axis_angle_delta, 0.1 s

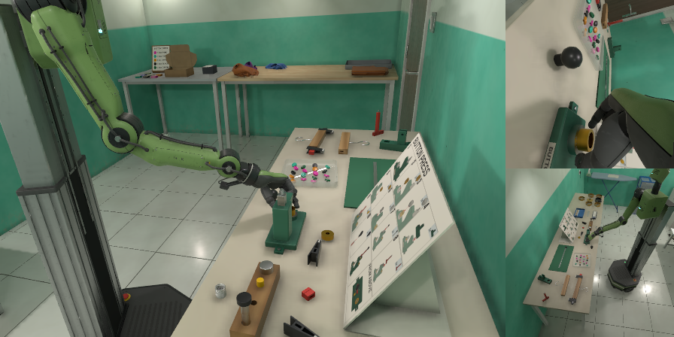R 605 -216 44, 45 -52 -72, 77 64 2, 28, tips 15 17 124, 15 76 125, 6 43 74, -10 40 66. Base. Camera 445 -1094 574, 6 91 -41, 99 -10 -6

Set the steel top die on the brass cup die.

position: -0.1 0.1 0.3; rotation: -0.56 0.00 -0.83 0.1; gripper: 3.0; thumb: 0.0 -0.2 0.0; index: 0.0 0.2 0.0; middle: 0.0 0.0 0.0; ring: 0.0 0.0 0.0
base: 0.0 0.0 0.0
